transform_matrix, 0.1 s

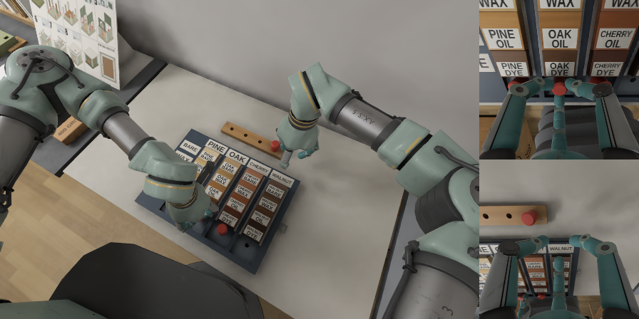R 548 -128 88, -1 -1 -100, -64 -77 1, 39, tips 0 -27 146, 24 14 147, -24 14 146. L 326 51 47, 1 0 -100, 35 -94 1, 19, tips 0 19 146, 15 -9 145, -14 -8 146. Base. Camera 212 -117 655, 43 17 -88, 34 -94 -2
right matrix: 0.766 -0.643 -0.007 0.548 -0.643 -0.766 -0.006 -0.128 -0.002 0.010 -1.000 0.088; gripper: 0.039; thumb: 0.000 -0.027 0.146; index: 0.024 0.014 0.147; middle: -0.024 0.014 0.146
left matrix: 0.937 0.350 0.008 0.326 0.350 -0.937 -0.003 0.051 0.007 0.006 -1.000 0.047; gripper: 0.019; thumb: 0.000 0.019 0.146; index: 0.015 -0.009 0.145; middle: -0.014 -0.008 0.146
base: 0.000 0.000 0.000

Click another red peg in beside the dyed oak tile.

right matrix: 0.766 -0.643 0.000 0.586 -0.643 -0.766 -0.004 -0.086 0.003 0.004 -1.000 0.082; thumb: 0.000 -0.028 0.146; index: 0.023 0.014 0.146
left matrix: 0.936 0.351 0.007 0.326 0.351 -0.936 0.000 0.052 0.007 0.002 -1.000 0.037; gripper: 0.004; thumb: 0.000 -0.006 0.132; index: -0.011 0.008 0.126; middle: 0.014 0.010 0.125
